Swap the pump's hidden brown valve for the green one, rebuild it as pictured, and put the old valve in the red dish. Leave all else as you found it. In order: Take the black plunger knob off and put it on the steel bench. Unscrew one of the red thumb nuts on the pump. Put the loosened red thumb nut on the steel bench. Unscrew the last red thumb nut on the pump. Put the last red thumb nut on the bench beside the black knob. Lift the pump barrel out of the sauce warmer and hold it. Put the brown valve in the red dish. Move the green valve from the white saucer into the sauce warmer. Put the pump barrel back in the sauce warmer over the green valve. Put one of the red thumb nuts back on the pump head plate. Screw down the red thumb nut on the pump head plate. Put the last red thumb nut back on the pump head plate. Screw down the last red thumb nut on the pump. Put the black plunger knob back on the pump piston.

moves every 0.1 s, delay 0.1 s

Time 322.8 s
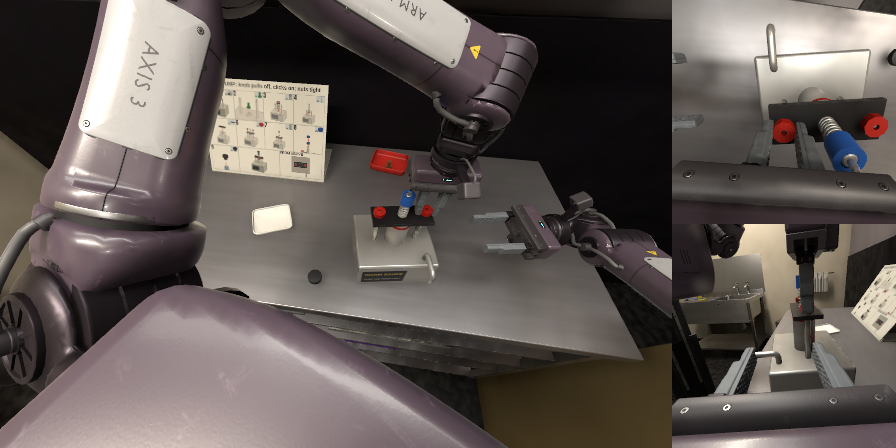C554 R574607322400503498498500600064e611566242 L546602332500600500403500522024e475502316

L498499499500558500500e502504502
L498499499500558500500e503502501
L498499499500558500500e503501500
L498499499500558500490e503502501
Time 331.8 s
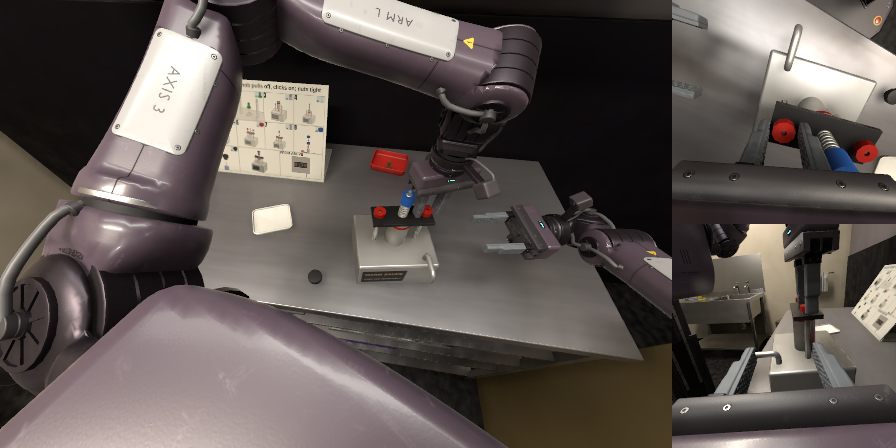C554 R574607322400503498498500600064e611566242 L546603332500600500406500467032e473514326

L499500499500442500500e503501499
L499500499500442500500e503502500
L498500499500442500500e503501500
L498499500500442500500e502501500
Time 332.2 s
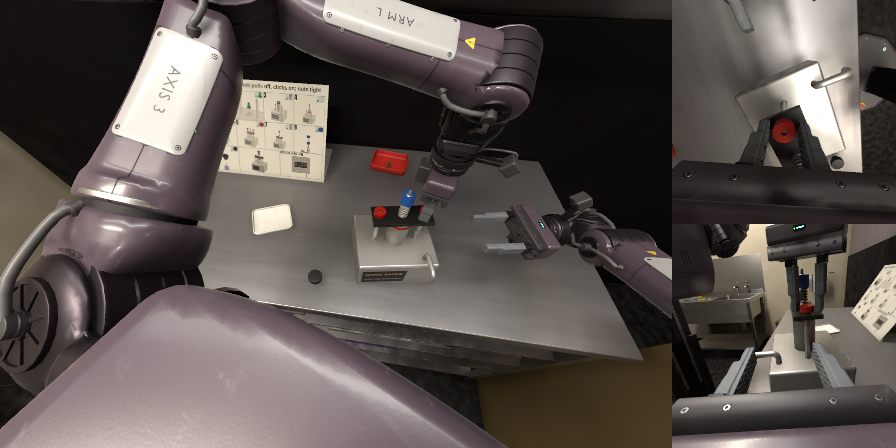C554 R574607322400503498498500600064e611566242 L547603332500600500466500406032e473514326

L498499500500442500500e502501500
L499499499500441499500e502505502
L499499499500444499480
L499500499499455500500e502508504
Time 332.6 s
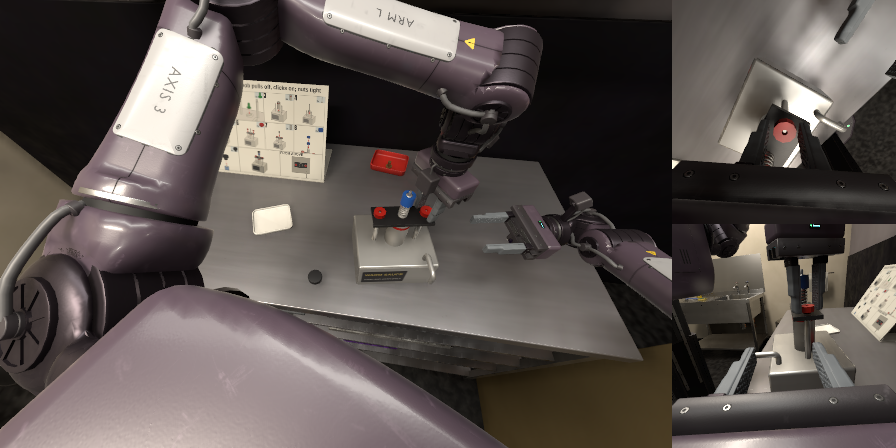C554 R574607322400503498498500600064e611566243 L546603332500600501553500415032e473514326

L498500500499468500500e503499499
L499499499500484500500
hold
L498499499
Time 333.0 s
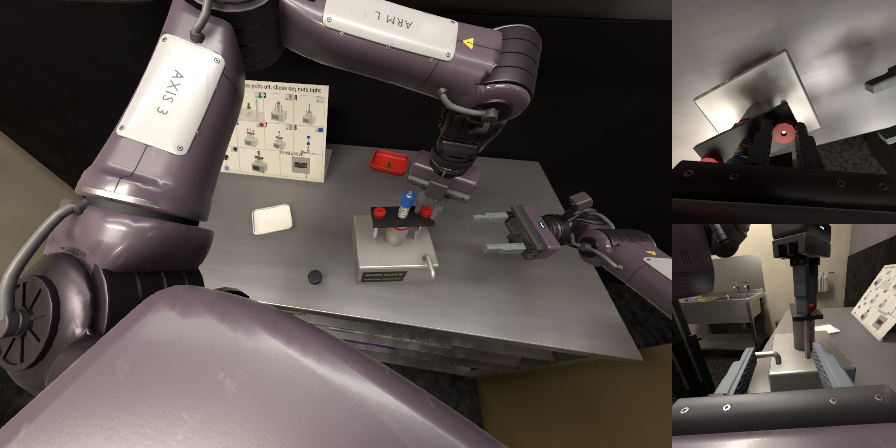C554 R574608322400503498498500600064e611566242 L546603332500600500587500451024e473515327

L498499499500500500500
hold
hold
L498499499500523500500
L498499499500546500500e503490492
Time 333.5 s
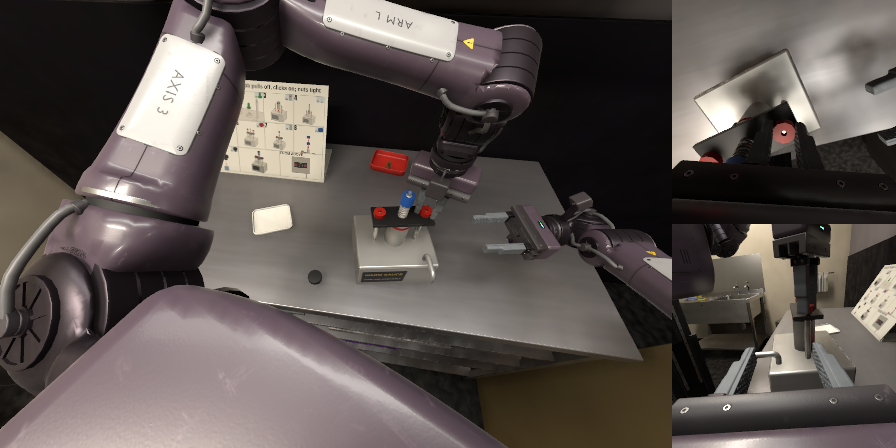C554 R574608322400503498498500600064e611566242 L546603332500600500587500451023e473515327

L498499499500554500500
L498499499501554500500
L498499499501554500500e504487490
L498499499500555500500
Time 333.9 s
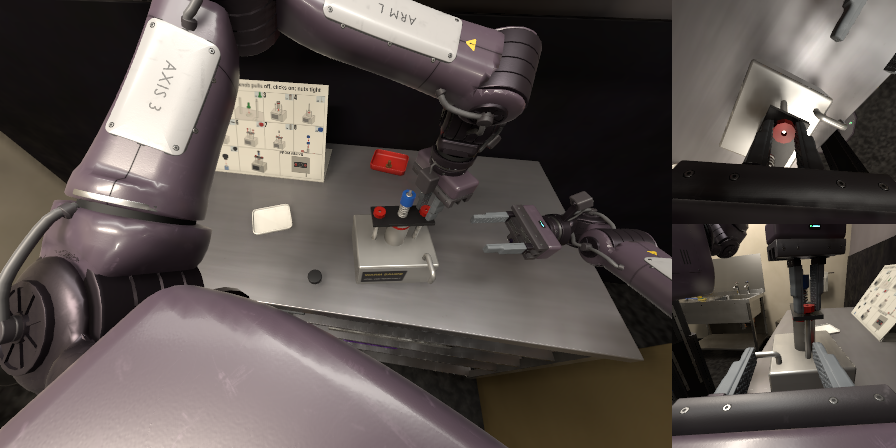C554 R574607322400503498498500600064e611566242 L546603332500600500529500404023e473510324

L498499499500555500500
L498499499500554500500e506488488
L498499499501554500500e505493492
L498498499501554500500e503501499
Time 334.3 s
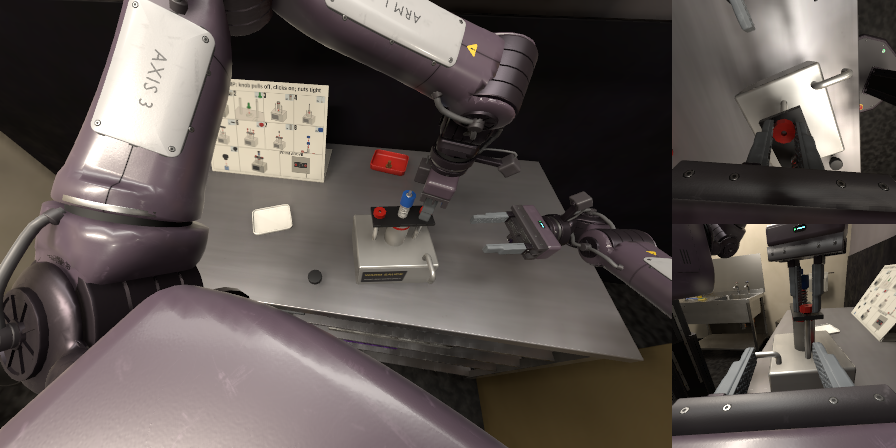C554 R574607322400503498498500600064e611566242 L547603332500600500448500414023e475505319

L498498499500554500500
L498498499500554500500e503500499
L498498499501554500500e502503502
L498498499500555500500
